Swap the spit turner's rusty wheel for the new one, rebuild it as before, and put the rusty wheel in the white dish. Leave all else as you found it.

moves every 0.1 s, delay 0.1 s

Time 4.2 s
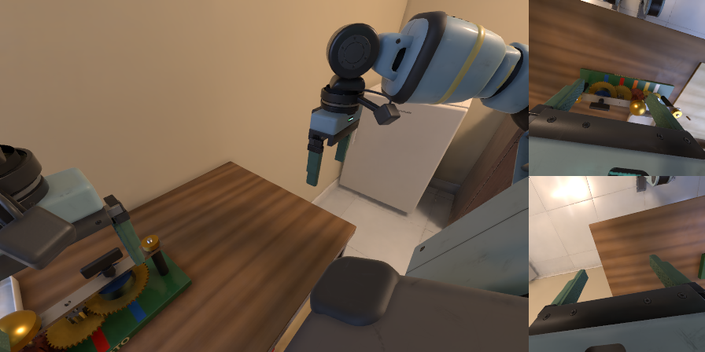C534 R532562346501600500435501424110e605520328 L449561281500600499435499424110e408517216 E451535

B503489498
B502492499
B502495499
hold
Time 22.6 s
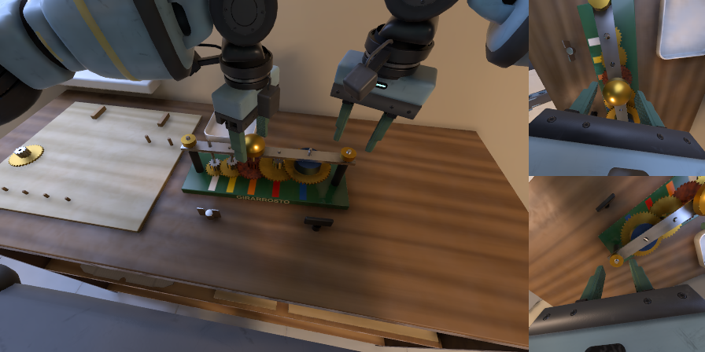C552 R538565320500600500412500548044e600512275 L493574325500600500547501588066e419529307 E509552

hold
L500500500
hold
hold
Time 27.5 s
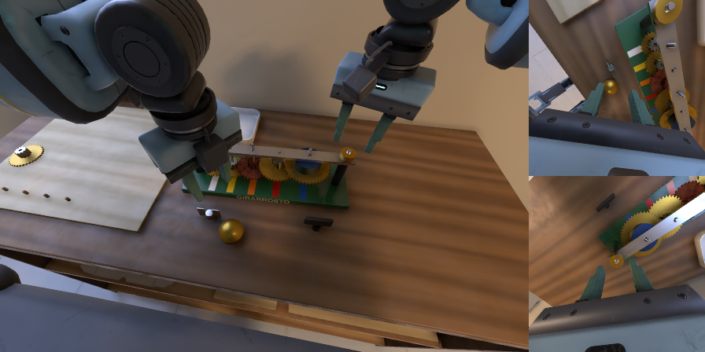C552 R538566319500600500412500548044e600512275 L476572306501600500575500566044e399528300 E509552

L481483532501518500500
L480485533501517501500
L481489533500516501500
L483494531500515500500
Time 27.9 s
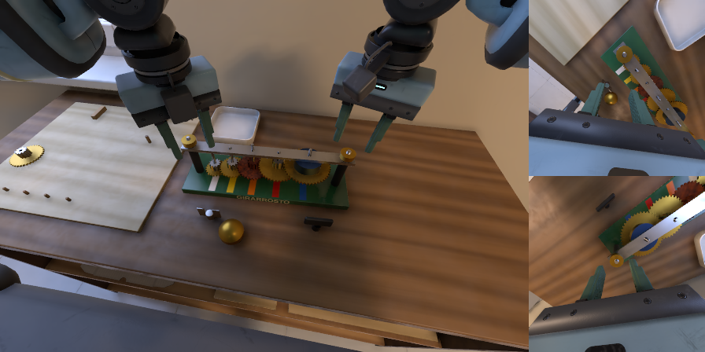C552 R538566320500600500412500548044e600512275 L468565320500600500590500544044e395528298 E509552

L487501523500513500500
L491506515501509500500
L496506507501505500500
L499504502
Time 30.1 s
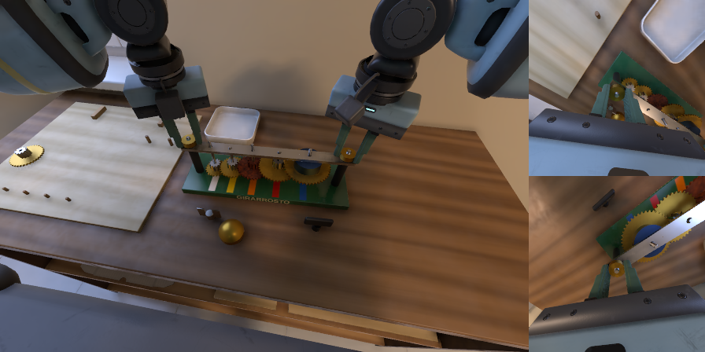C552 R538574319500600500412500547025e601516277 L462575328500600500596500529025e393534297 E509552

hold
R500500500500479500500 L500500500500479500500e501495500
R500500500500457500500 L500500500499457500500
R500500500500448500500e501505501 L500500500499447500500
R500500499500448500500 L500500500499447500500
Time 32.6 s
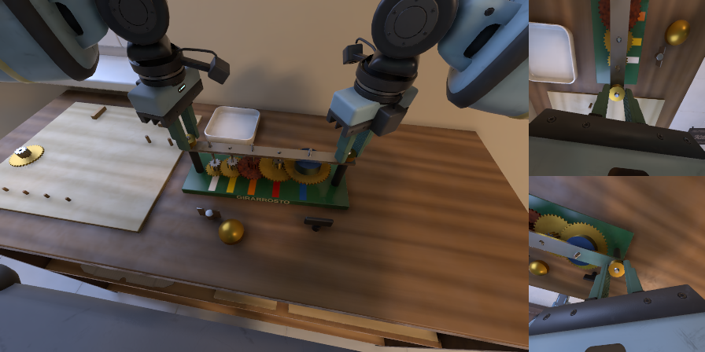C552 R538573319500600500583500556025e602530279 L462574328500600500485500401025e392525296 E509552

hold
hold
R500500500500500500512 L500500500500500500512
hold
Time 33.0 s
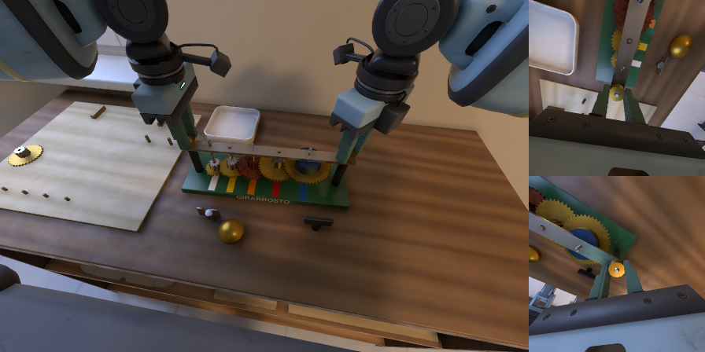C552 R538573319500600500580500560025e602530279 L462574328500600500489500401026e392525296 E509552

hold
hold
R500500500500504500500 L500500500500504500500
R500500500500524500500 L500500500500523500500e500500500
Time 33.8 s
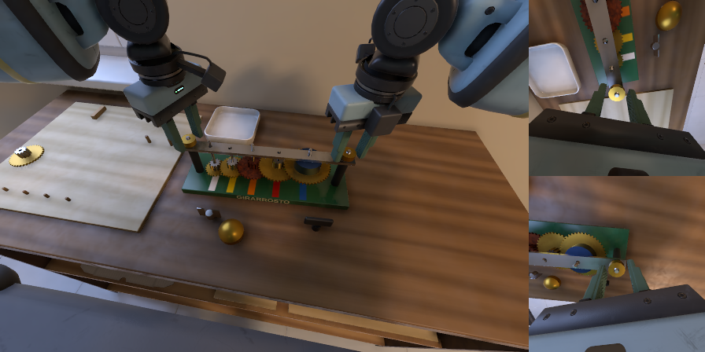C552 R538574319500600500600500500037e602528279 L462575328500600500432500427037e392527296 E509552

R500500500499556500500 L500500500501556500500
R500499500500556500500e500493499 L500500500500557500500e500502500
R500500500500556500500 L500500500500556500500
R500500500500556500500e501494498 L500500500501556500500
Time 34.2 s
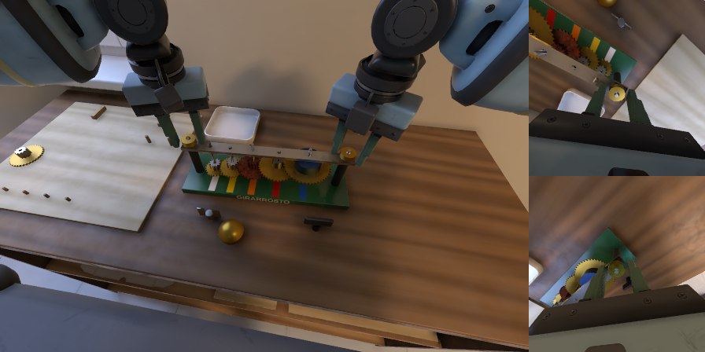C552 R538574319500600500567500426037e602526279 L462575328500600500400500502037e392528296 E509552

R500500501500557500500 L500500500501557500500
R500499501500557500500e500492498 L500500500501557501500e501502501
R500500500499556501500 L500500500501556501500
R500500500500556501500e500492498 L500500500500556500500
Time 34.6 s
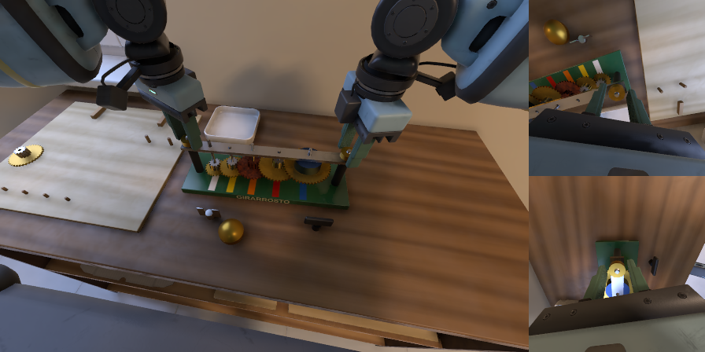C552 R538573319500600500489500401037e602523278 L462575328500600500434500576037e392530297 E509552

R500501500499556500500 L500500500500556500500
R500499500499556500500 L500500500501556500500e499503500
R500500500500556500500e499491498 L500501500501556500500
R500500500500556500500 L500500500500556501500
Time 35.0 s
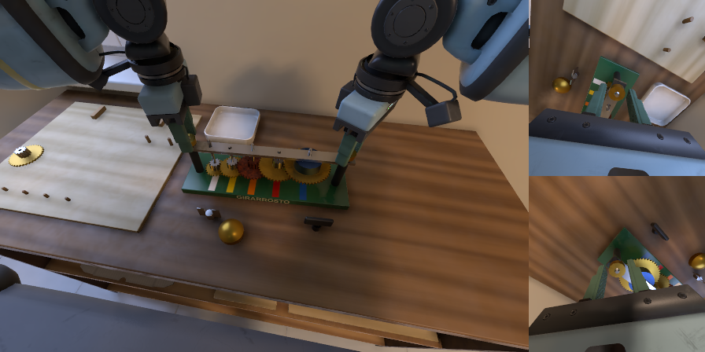C552 R538573319500600500419500441037e602520277 L462575328500600500512500599037e392531297 E509552

R500499500500556500500 L500500500500556501500
R500500500500556500500e499492498 L500500500501556500500e500502500
R500500500500556500500 L500500500501556500500
R500500500500556500500e498491498 L500500500501556500500
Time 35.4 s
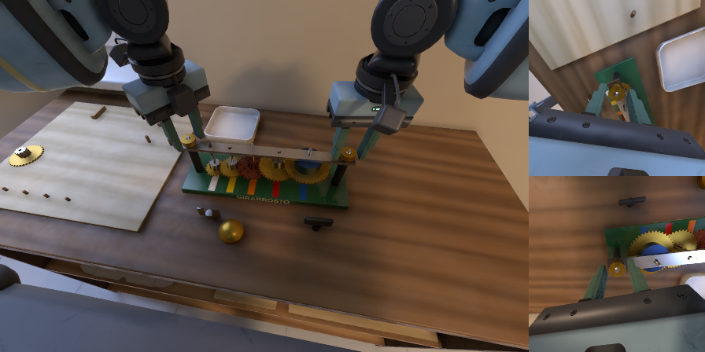C552 R538574319500600500402500520037e601517277 L462575328500600500581500558037e393533297 E509552

R500500500500556501500 L500500500500556500500
R500500500500556501500e498490497 L500499501500556500500e500501499
R500500500500556500500 L500500500500556500500
R500499500500556500500e496489498 L500500500501556500500
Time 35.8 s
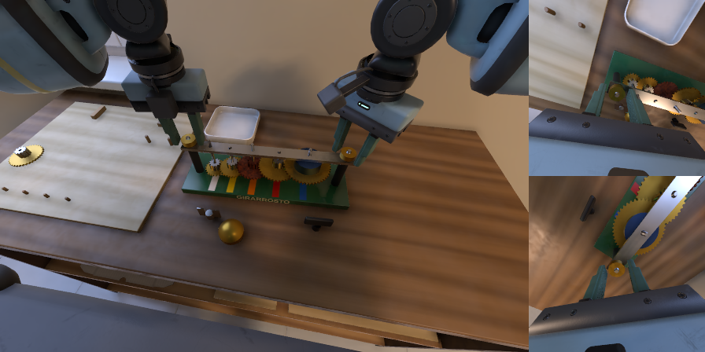C552 R538574319500600500449500586037e600513276 L462575328500600500598500479037e393534298 E509552

R500500500500552501500 L500501500501553500500
R500500500500533501500 L500500500500533500500
R500500500500513500500 L500500500500512500500
hold
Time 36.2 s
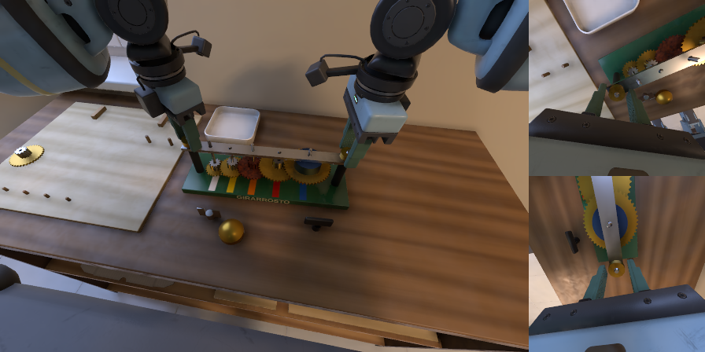C552 R538574319500600500507500600037e600511275 L462575328500600499568500427037e393536298 E509552

R500500500500499500476 L500500500500500500476
L500500500
hold
hold
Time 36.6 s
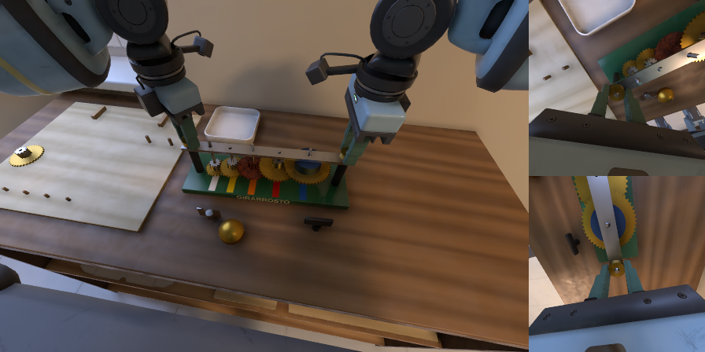C552 R538573319500600500507500600025e600511275 L462575328500600500568500426025e393536298 E509552

R500500501500496500500 L500500500500496500500
R500500500500477500500e500502501 L500500500500477500500e499496499
R500500500500456500500 L500500500500456500500
R500500500500446500500 L500500500500446500500
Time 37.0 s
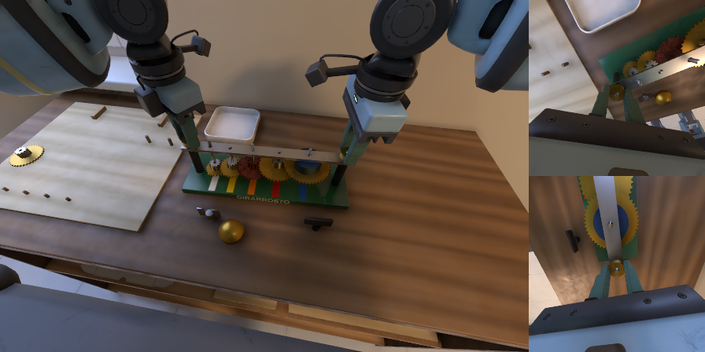C552 R538574319500600500484500599025e600512276 L462575328500600500583500444025e393535298 E509552

R500500500500445500500e502509502 L500500500499444500500e499496499
R500500500500444500500 L500500500499443500500
R500501500500444500500 L500500500499444500500
R500501500501443500500e502507502 L500500500499444499500e498497500
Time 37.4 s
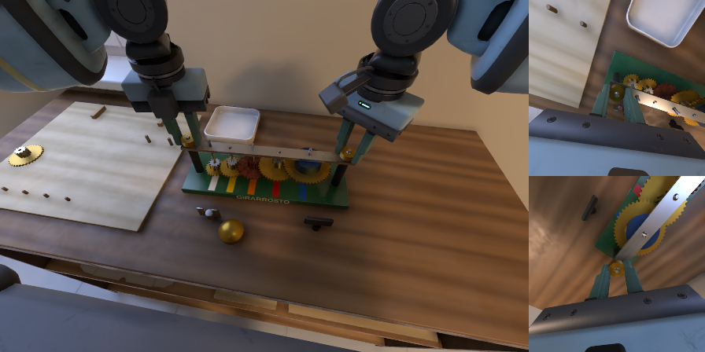C552 R538573319500600500417500555025e601516277 L462574328500600500597500524025e393533298 E509552

R500501500501444500500 L500500500499444499500
R500501500501444500500 L500500500500443500500
R500501500500443500500e501508502 L500500500500443500500e498496499
R500501500500443500500 L500500500499444500500
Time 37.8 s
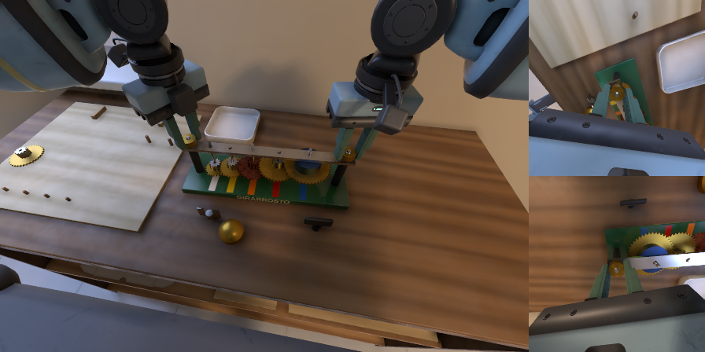C552 R538573319500600500403500475025e602520277 L462575328500600500548500588025e393532297 E509552

R500501500500444500500 L500500500499444499500
R500501500501444500500e501506501 L500500500499444499500e499496499
R500501500501443500500 L500500500499443500500
R501501500500444500500 L500500500499443500500
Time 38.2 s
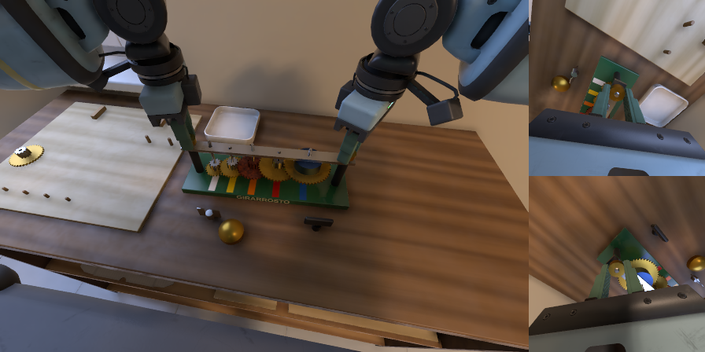C552 R538573319500600500454500411025e602523278 L462574328500600500467500594025e392530297 E509552

R501501500500444500500e501505501 L500500500499444500500e500494498
R501501500501444500500 L500500500499444500500
R501501500501444500500 L500500500499444500500
R501501500501444500500e500506501 L500500500499444499500
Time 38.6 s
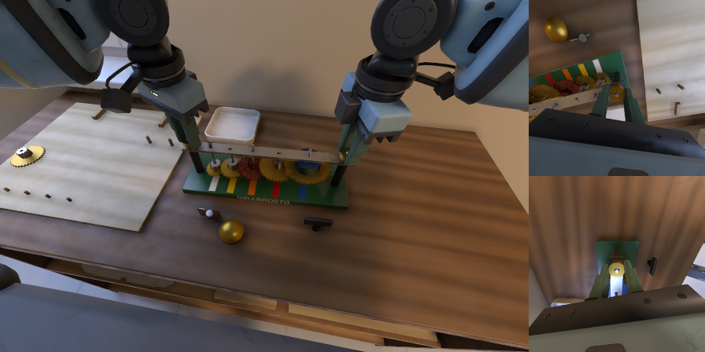C552 R538574320500600500524500403025e602525279 L462575329500600501412499548025e392529297 E509552

R500501500501443500500 L500500500499443499500e500496499
R500501500501443500500 L500500500499443499500
R501501500501444500500 L500500500499444499500
R501501500501444500500e502504500 L500500500499444499500e500495499
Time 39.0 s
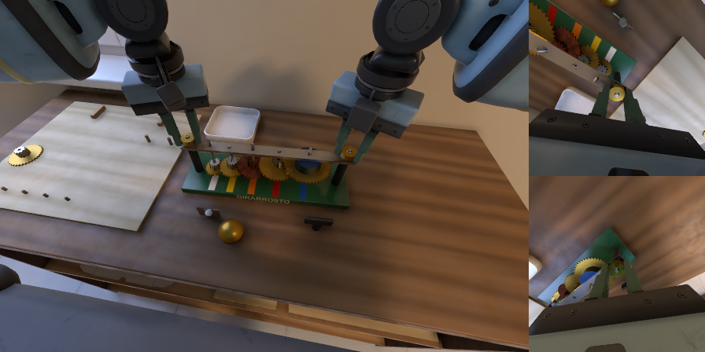C552 R538573319500600499593500462025e602528279 L462574328500600500409500458025e392527296 E509552

R500501500501444500500 L500500500499444499500
R500501500501444500500 L500500500500444500500
R500501500501447500500e500504501 L500500500500447500500e500495499
R500501500500467500500 L500500500500467500500
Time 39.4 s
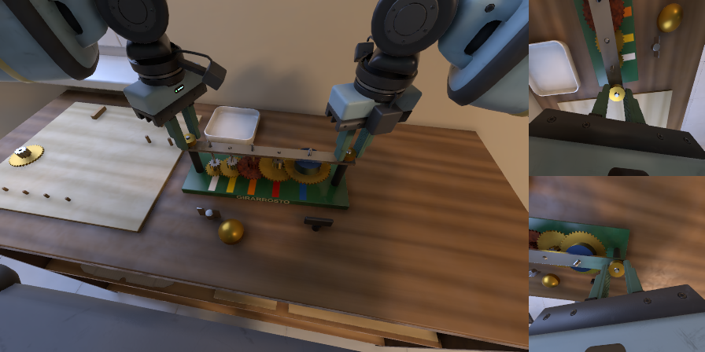C552 R538573319500600500590500543025e602530280 L462574328500600500470500405025e392525296 E509552

R500501500500488500500 L500500500500488500500
hold
hold
R500501500500500500512 L500500500500500500512
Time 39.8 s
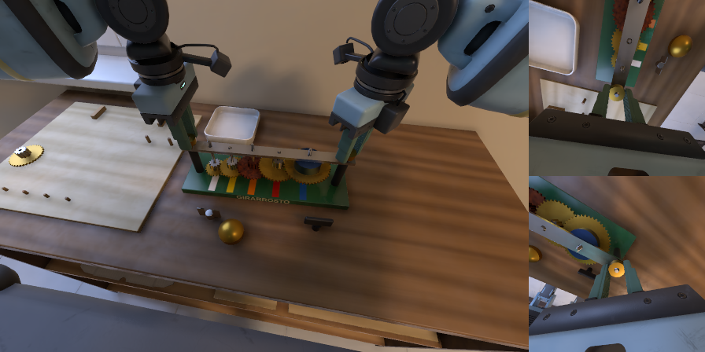C552 R538573319500600500580500560025e602530280 L462574328500600500489500401025e392525296 E509552

hold
hold
hold
R500500500500504500500 L500500500500504500500
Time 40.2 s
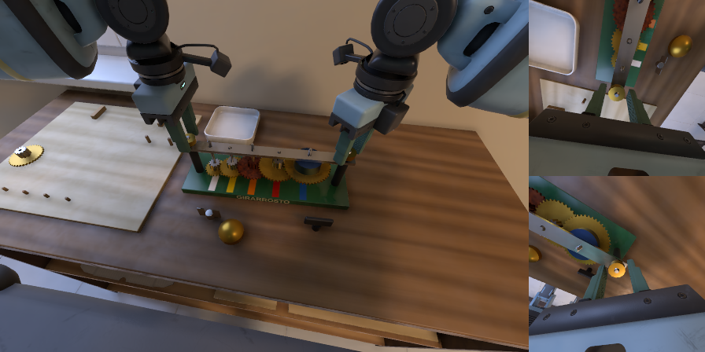C552 R538573319500600500580500560037e602530280 L462574328500600500489500401037e392525296 E509552

R500500500500523500500 L500500500500523500500
R500500500500544500500e502495498 L500500500500544500500
R500499500500554500500 L500500500500554500500
R500499500500556500500 L500501500500556500500e501503501
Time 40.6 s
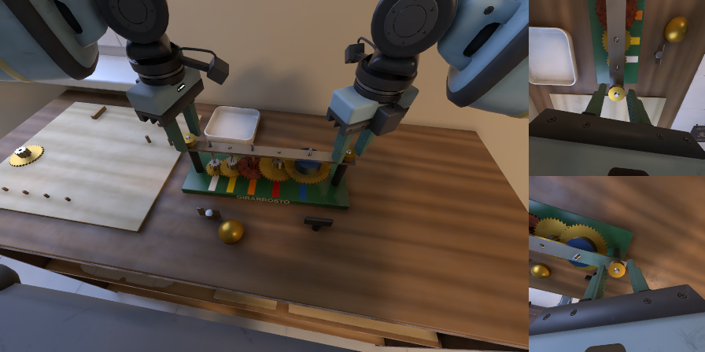C552 R538573319500600500598500521037e602529279 L462575328500600500448500414037e392527296 E509552

R500500500500556500500e500495499 L500500500500556500500
R500500500500556500500 L500499500501556500500
R500499500500556500500e499492499 L500500500501557500500
R500501500499556500500 L500501500500556500500
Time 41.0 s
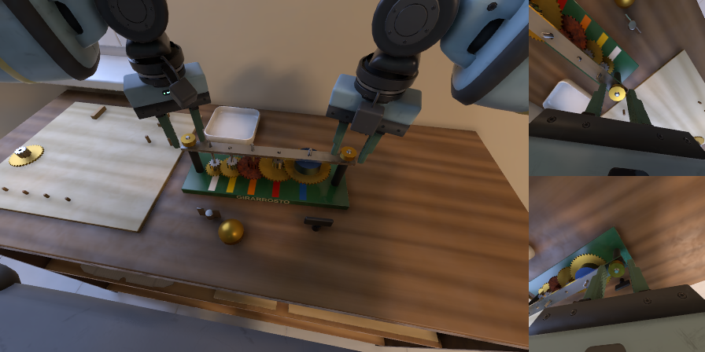C552 R538573319500600500581500442037e602526279 L462574328500600500402500481037e392528296 E509552

R500500500500557500500 L500500501500556500500e499503500
R500500500500556500500 L500500500501556500500
R500499500500556500500e499493499 L500500500501556500500
R500500500500556500500 L500500500500556501500
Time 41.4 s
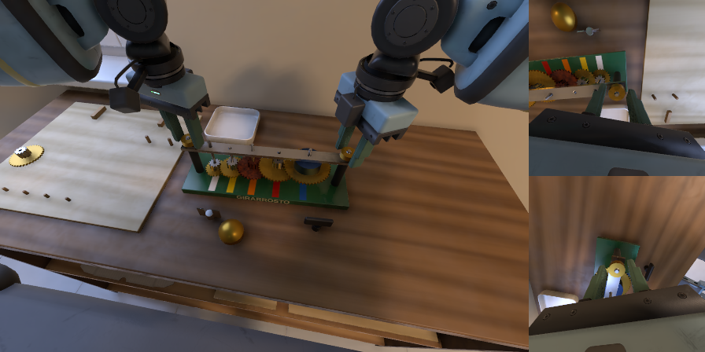C552 R538573319500600500511500401037e602524278 L462575328501600500420500560037e392530297 E509552

R500500500500556500500e500492498 L500500500501556501500e501502501
R500500500500557501500 L500500500501557500500
R500500500500556501500e500493498 L500500500500556500500
R500500500499556500500 L500501500500556500500e499503500
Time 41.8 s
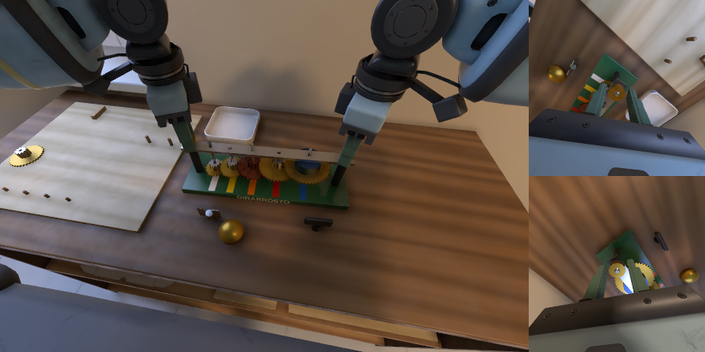C552 R538573319500600500433500426037e602521278 L462575328500600500491500600037e393532297 E509552

R500500501499556500500 L500500500501556500500
R500500500500556500500e499492498 L500499500501556500500
R500500500500556500500 L500500500501557500500e502501501
R500499500500556500500 L500500500501556500500
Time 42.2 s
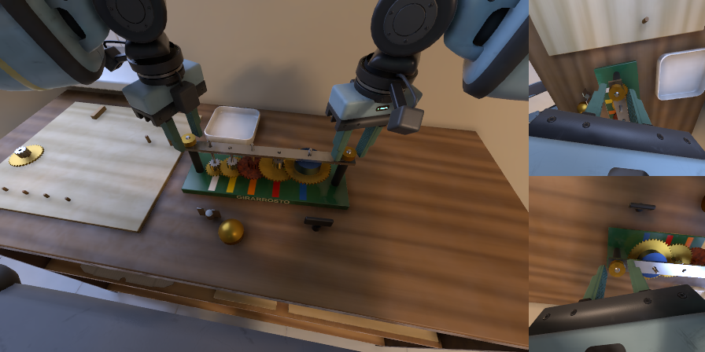C552 R538573319500600500400500499037e601517277 L462574328500600500567500574037e393532297 E509552

R500499500500557500500 L499500500501556500500
R500501500500556501500e499492497 L500501500500556501500e502503500
R500500500500556501500 L500500500500557501500
R500500500500556500500e497488497 L500500500501556500500
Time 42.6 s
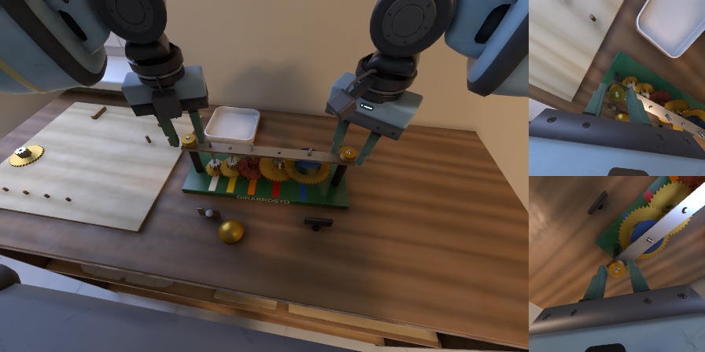C552 R538573319500600500432500573037e601514276 L462575328500600500600500500037e393534298 E509552

R500500500500556500500 L500500500501556500500
R500500500500552500500 L500500500500552500500e500500500
R500500500500533500500 L500500500500533500500
R500500500500512500500 L500500500500512500500
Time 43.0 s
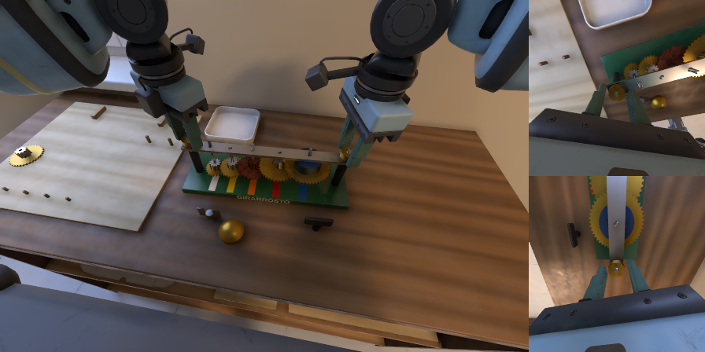C552 R538573319500600500503500600037e600510275 L462575328500600500571500430037e393535298 E509552

R500500500 L500500500
R500500500500500500476 L500500500500500500476
hold
L500500500
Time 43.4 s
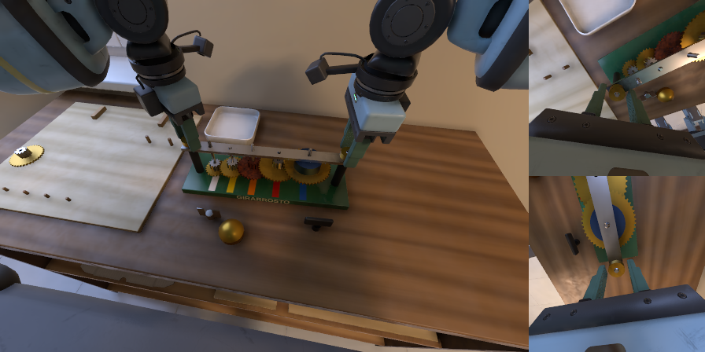C552 R538573319500600500508500600027e600510275 L462575328500600500568500426027e393535298 E509552

hold
R500500501500496500500 L500500500500496500500
R500500501500477500500 L500500500500477500500
R500500500500456500500e503507501 L500500500500456500500
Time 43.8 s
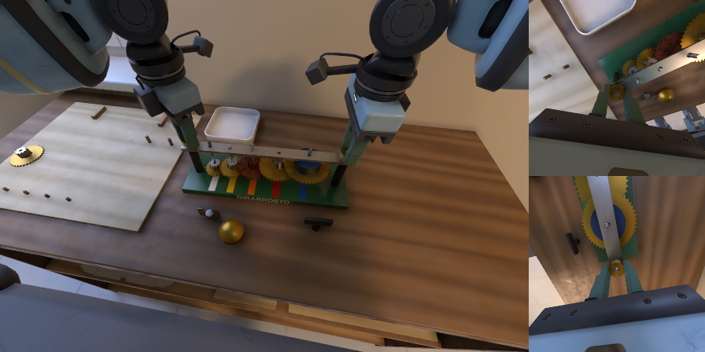C552 R538573319500600500501500600025e600512276 L462575328500600500572500431025e393535298 E509552

R500500500500446500500 L500500500500446500500
R500500500500443500500 L500500500499444500500e499495499
R500500500500444500500 L500500500499444499500
R500500500500444500500 L500500500500443499500
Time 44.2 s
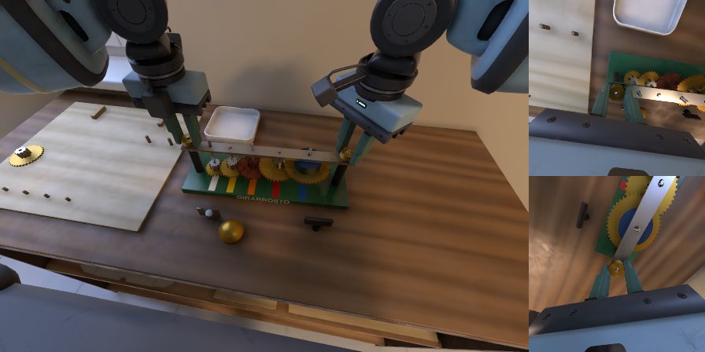C552 R538574319500600500430500571025e601516277 L462575328500600500600500502025e393534298 E509552

R500500500500444500500e502507501 L500500500500443499500
R500500500500444500500 L500500500499444499500e499495499
R500500500500443500500 L500500500499444499500
R500500500501443500500 L500500500499444499500
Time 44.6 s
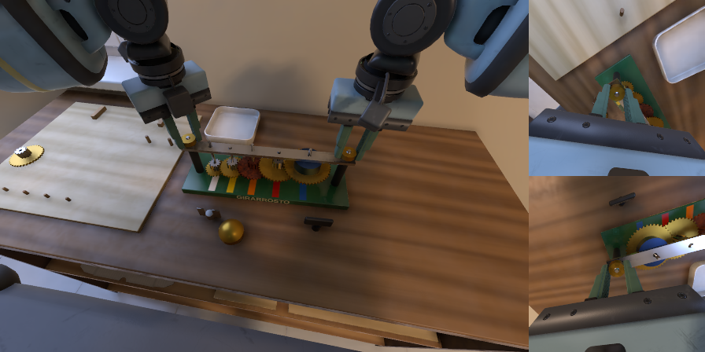C552 R538573319500600500400500496025e602519277 L462574328500600500565500576025e393532297 E509552

R500500500501444500500e501505501 L500500500500443500500
R500500500500444500500 L500500500500443500500
R501500500500444500500 L500500500499444500500e498494499
R501500500500444500500 L500500500499444500500
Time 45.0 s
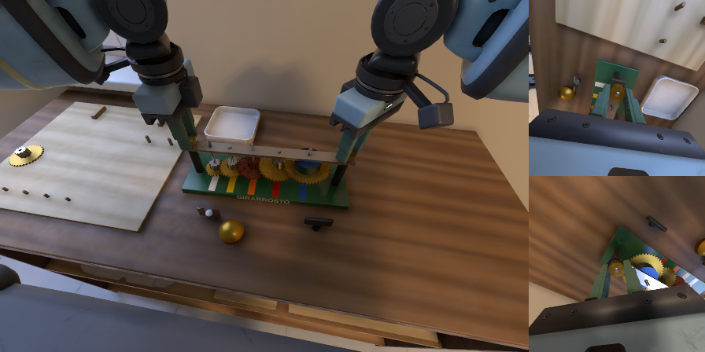C552 R538573319500600500436500423025e602522278 L462574328500600500487500599025e393531297 E509552

R501500500500444500500e501506501 L500500500499444500500
R501500500500444500500 L500500500499444499500
R501500500501444500500 L500500500499444499500
R501500500501444500500e500505501 L500500500499444499500e500497499
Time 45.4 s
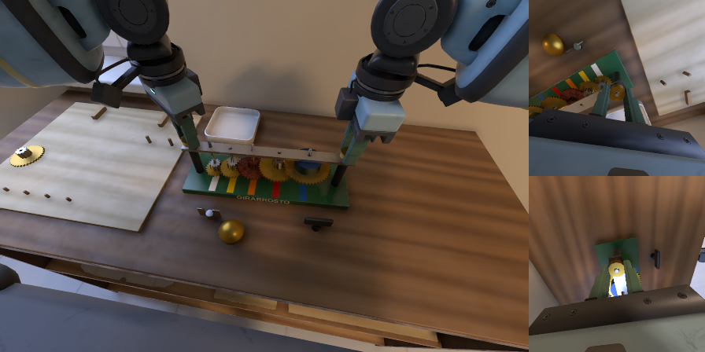C552 R538573319500600500514500401025e602526279 L462575329500600500418500557025e393530297 E509552

R501500500500443500500 L500500500499443500500
R501500500501443500500e500504501 L500500500499443499500
R501500500501444500500 L500500500499444499500
R501500500501444500500 L500500500499444499500
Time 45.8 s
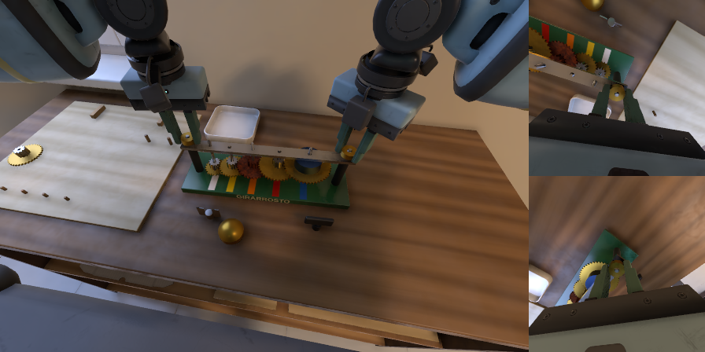C552 R538573319500600500583500444025e602527279 L462574328500600500403500477025e392527296 E509552

R501500500501444500500e500504501 L500500500499444499500e500496499
R500500500500444500500 L500500500499444500500
R500500500500444500500 L500500500500443500500
R500500500501447501500e501503500 L500500500500447500500e499493498
